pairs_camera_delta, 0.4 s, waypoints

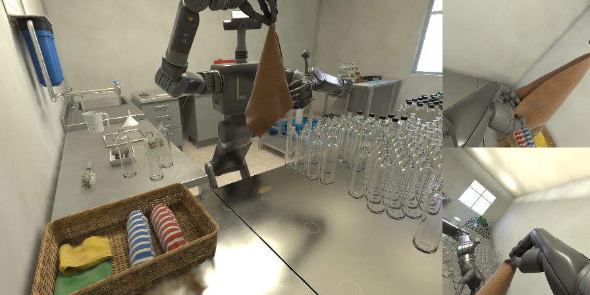R 137 -368 680, 71 55 44, 65 -76 -9, 0, tips 14 43 124, 22 52 126, 5 51 126, -13 47 121, -27 49 110. L 208 -176 789, -91 37 -20, -33 -34 88, 29, tips 15 -25 124, 21 -69 125, 4 -69 125, -13 -69 122, -27 -71 109. Base. Camera 604, -4 -92 -38

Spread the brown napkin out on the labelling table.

R: position x=+0 y=+0 z=+0 thumb thumb_x=+5 thumb_y=+31 thumb_z=-16 index index_x=-3 index_y=-20 index_z=-9 middle middle_x=+0 middle_y=-10 middle_z=-5 ring ring_x=+0 ring_y=+0 ring_z=+0 little little_x=+0 little_y=+1 little_z=+0 | L: position x=-13 y=-2 z=+6 rotation rx=+0.0 ry=+0.0 rz=+0.1 grip=-1 thumb thumb_x=+0 thumb_y=+0 thumb_z=+0 index index_x=+0 index_y=+0 index_z=+0 middle middle_x=+0 middle_y=+0 middle_z=+0 ring ring_x=+0 ring_y=+0 ring_z=+0 little little_x=+0 little_y=+0 little_z=+0 | base forward=+0 left=+0 turn_left=+0.0
